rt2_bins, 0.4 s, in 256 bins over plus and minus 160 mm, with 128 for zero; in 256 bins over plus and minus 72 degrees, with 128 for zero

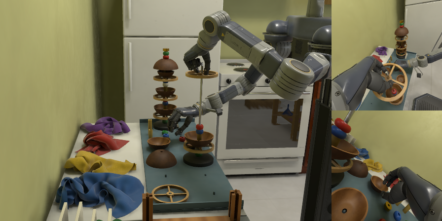R 544 -109 79, 55 23 -81, 75 31 59, 19, tips 15 30 124, 24 64 125, 6 64 125, -10 40 66, -21 39 60. L 472 57 366, -30 -30 -91, -71 71 0, 9, tips 17 -30 124, 16 -63 125, 6 -45 63, -10 -43 56, -22 -42 51. Base. Camera 747 1347 601, -11 -95 -28, -99 11 1

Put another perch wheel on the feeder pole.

0 128 128 128 128 128 128 204 128 128 128 128 128 128 128 128 128 128 128 128 128 128 128 128 128 56 128 128 128 255 128 128 128 128 128 128 128 128 128 128 128 128 128 128 128 128 128 128
